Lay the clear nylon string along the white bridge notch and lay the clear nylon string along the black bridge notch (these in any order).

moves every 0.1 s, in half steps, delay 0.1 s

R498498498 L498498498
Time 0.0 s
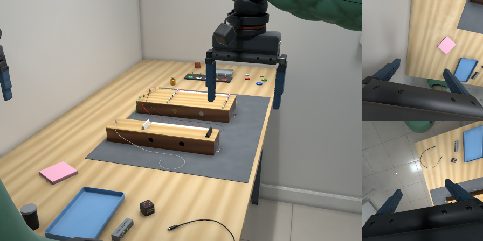C524 R527567415500600500406500534110e620528332 L376586477500600500594500466110e454470397

R496498500
R496498504502500500500
R494500512506500500500
R494504520508500502500
R493506530512500502500
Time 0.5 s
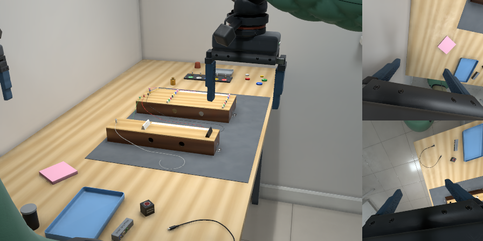C524 R526568417500600503406499534110e620529333 L376585477500600500594500466110e454470396

R491506540516500502500e492508514
R489506548518500502500e490506516
R487508556522500503500e488510518
R488508564526500503500e490518518
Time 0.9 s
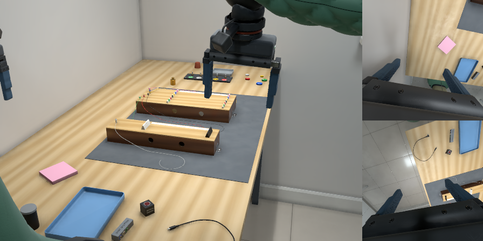C524 R525570427498599515406493533110e618530335 L376586477500600500594500466110e454470396

R490506570528498503500e488516520
R488506578532496503500e487518522
R484504586536494501500e487524524
R484500588538494501500e485526526
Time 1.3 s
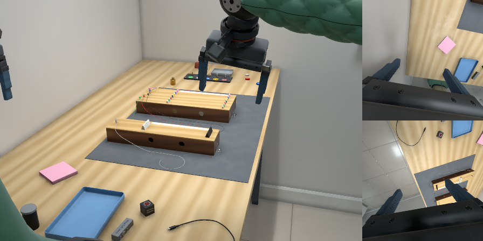C524 R523572443495593535406484529110e616532338 L376586477500600500594500466110e454470396

R482496594542492501500e485522524
R480492594544488501500e485528524
R476488593544484499500e483526526
R472482591546482497500e481526528
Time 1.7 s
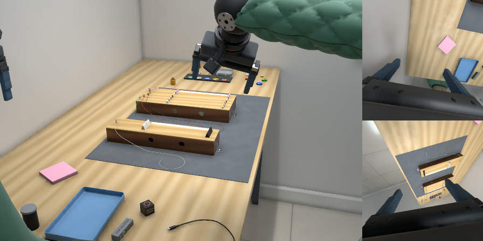C524 R520572464491579561404477516110e614536343 L376586477500600500594500466110e454470396

R468480587550480495500e481534528
R464478581550476493500e479530529
R456476573550472491500e477534531
R449472561550470489500e477534529
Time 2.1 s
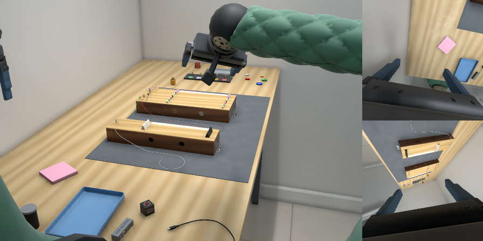C524 R514569482483557580402479495110e611539347 L376586477500600500594500466110e454470396

R441470551550466487500e475532531
R435474540548464485500e475534531
R429466530548460485500e473524533
R420476516546458481500e471528533 Le502524512
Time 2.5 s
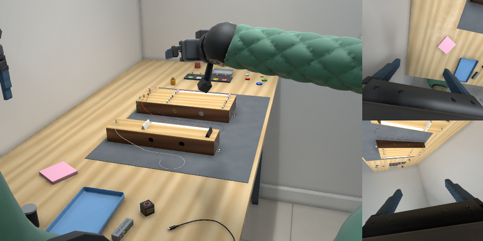C524 R500563495463525590407499462110e605545354 L376585477500600500594500466110e454470397

R420474504546456479500e469526533 Le500518512
R418482492541454477500e467524533
R416496482537452475500e465522535
R419506476533452473500e465522533
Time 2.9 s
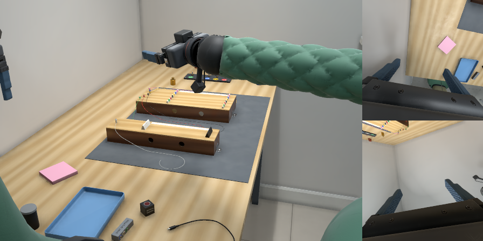C524 R482559496437507577427529438110e600547359 L376586477500600500594500466110e454471396

R427520470529454467500e465524531 Le502512514
R435536464527454465500e463526533
R445552463521454461500e463524529
R455564463517456460500e463524531 Le496514514
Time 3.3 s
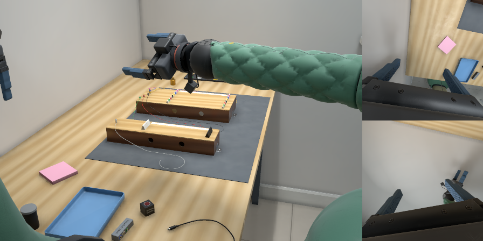C524 R468564490418510556458555428110e595549363 L376586477500600500594500466110e454470396

R465572463515456456500e459522533
R481584466511460456500e463530527
R495576474509464454500e463518527 Le500514514
R507582476507468452500e461518529
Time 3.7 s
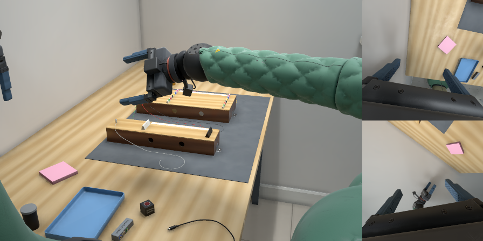C524 R461583482411537527508570429110e588551369 L376585477500600500594500466110e454469397

R518578482503472450500e461520527
R530564491501476452500e459512529
R536562495501478452500e461512525
R544556499501482452500e463512523
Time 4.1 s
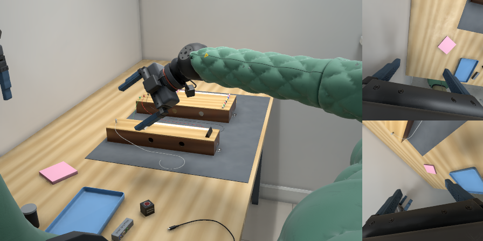C524 R464598480423563512542564436110e583552373 L376586477500600500594500466110e454470396

R550544503499486452500e461508525
R550536505497490454500e462510521
R552526509499494458500e464510521
R552518509499496460500e466508519
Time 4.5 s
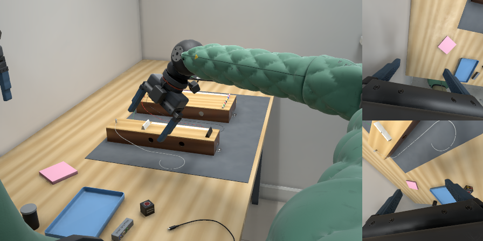C524 R476610481453588503571540442110e577552377 L376586477500600500594500466110e454470396

R550516509497498464500e464508521
R548508509497498468500e468504517
R544502507499500470500e468506519
R540498507499500472500e470510515
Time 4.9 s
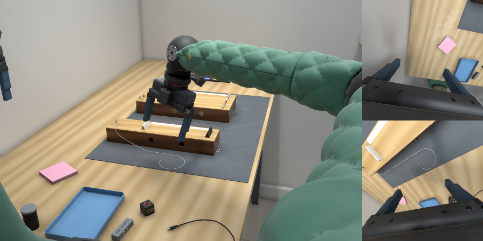C524 R487614484477597501580519443110e573552379 L376586477500600500594500466110e454470396

R534498505499502476500e472508515
R530496503500502480500e474504515
R524496501500502484500e478510511
R518494502500502488500e478510511
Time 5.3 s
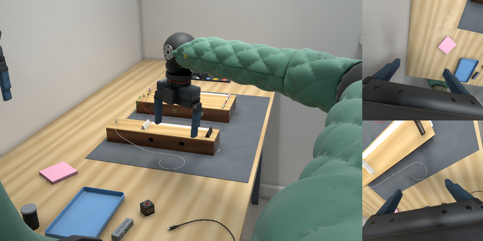C524 R495614485494600500581505442110e570551381 L376586477500600500594500466110e454470396

R512496500500500492500e478510513
R508496498500500494500e482512508
Re484514506
hold
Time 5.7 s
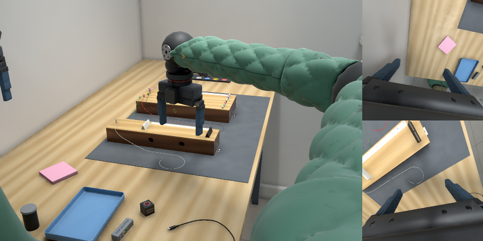C524 R497613486500600500581500441110e569552381 L376586477500600500594500466110e454469396

hold
hold
R500496498
hold
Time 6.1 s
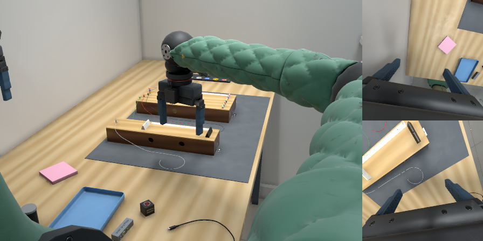C524 R497614486500600500581500441110e569552381 L376586477500600500594500466110e454469397

hold
R502494494
hold
hold
R500496498
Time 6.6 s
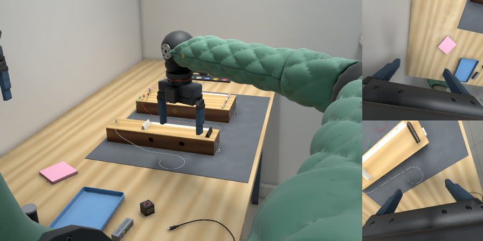C524 R497613485500600500581500441110e569552381 L376586477500600500594500466110e454469397

hold
R500502498500500500480
R502516498502500502500
R502540498502500502460
R502568496500500500460
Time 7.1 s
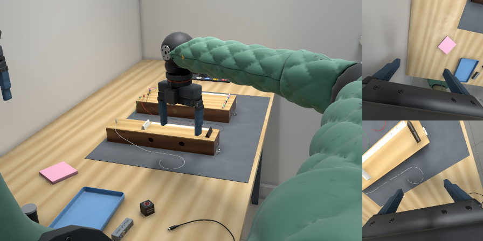C524 R497616485500600500581501441082e570554381 L376586477500600500594500466110e454469397

R498584496500498500460
R500584498500498500463
R502566498
R502544496 L500496496
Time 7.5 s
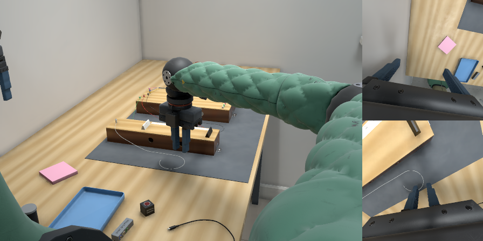C524 R497634485500600500581500442016e567563381 L376586477500600500594500466110e454469397

R500522498
R500504498
hold
hold
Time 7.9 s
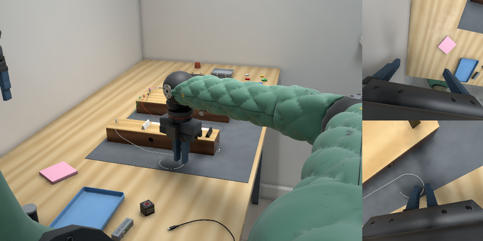C524 R497639485500600500581500442016e567565381 L376586477500600500594500466110e454469397

hold
R502498498
R502502498
R502506498
R502506498
R502506496
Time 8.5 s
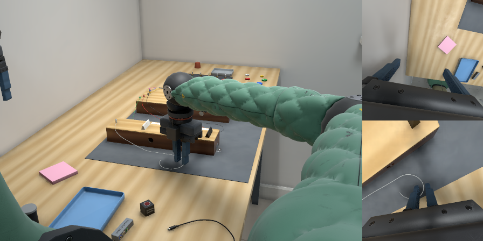C524 R497641486500600500581500442016e567566381 L376586477500600500594500466110e454469397

R502504496
R502504498
R502506498
R500506498
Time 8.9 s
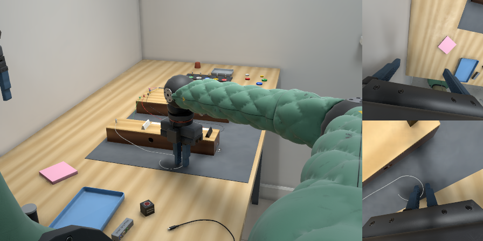C524 R497642486500600500581500442016e567567381 L376586477500600500594500466110e454469397

R500502498
R502496496
R500496496
R500496498
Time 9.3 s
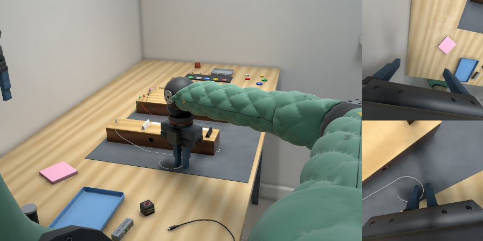C524 R497643485500600500581500442016e567567381 L376586477500600500594500466110e454469397

hold
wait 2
R500498498
R500500498500498500497
R500500496500498500496
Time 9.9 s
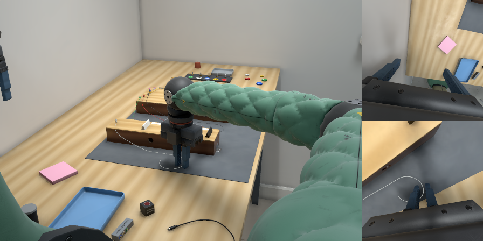C524 R497643486500600500582500442016e566567381 L376586477500600500594500466110e454469397

hold
R502500496500500500497
hold
R502500498500500500497
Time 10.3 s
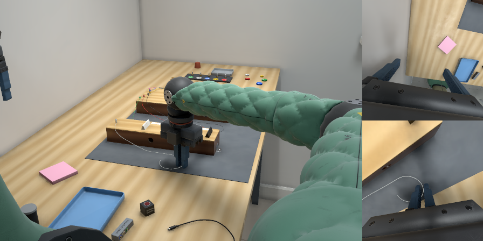C524 R497643485500600500582500442009e567567381 L376586477500600500594500466110e454469397

hold
R502500498500500500497
hold
hold
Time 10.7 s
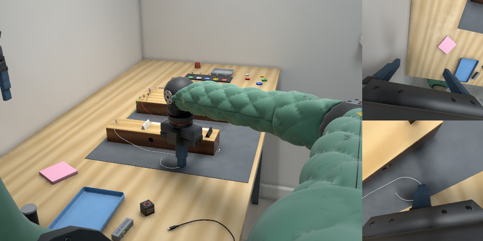C524 R497643486500600500582500442000e566567381 L376586477500600500594500466110e454469397

R502498496
R502492496
R502482496
R500472498
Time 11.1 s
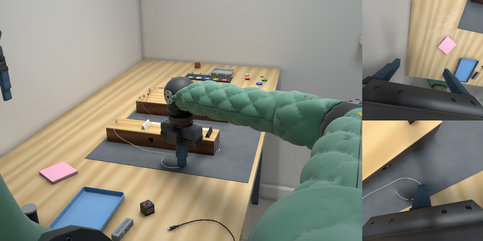C524 R497643485500600500582500442000e567567381 L376586477500600500594500466110e454469397

R500470498
R500478496
hold
hold
